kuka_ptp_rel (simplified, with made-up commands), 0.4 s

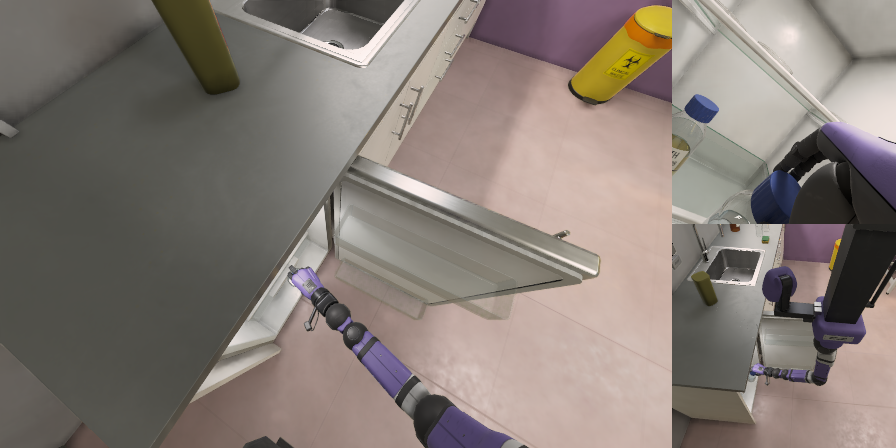R joints 15 -13 79 1 2 1, 428 -103 403, 50 -14 -86, 82 -24 51, 44, tips 16 14 122, 24 72 123, 6 73 123, -8 28 64, -17 31 57. Torso joints 14. Base. Camera 229 -49 1272, 19 -33 -92, -86 -50 0

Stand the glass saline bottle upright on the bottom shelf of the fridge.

PTP_REL {A1 -0.27, A2 11.21, A3 -15.40, A4 -2.12, A5 6.22, A6 -1.05}
GRIP(29.0)
